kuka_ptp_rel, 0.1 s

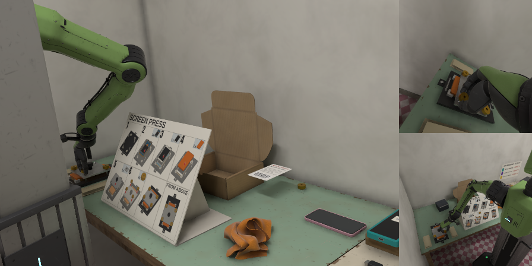R joints -42 57 101 -30 74, 295 -465 60, 4 -2 -100, 91 -41 5, 16, tips 15 30 124, 24 62 125, 6 62 125, -10 43 56. Torso joints 805. Base. Camera -927 370 528, 61 -75 -26, -79 -60 -10

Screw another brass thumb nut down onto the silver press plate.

PTP_REL {A1 0.33, A2 -0.61, A3 -0.30, A4 0.13, A5 -0.66}
GRIP(1.4)
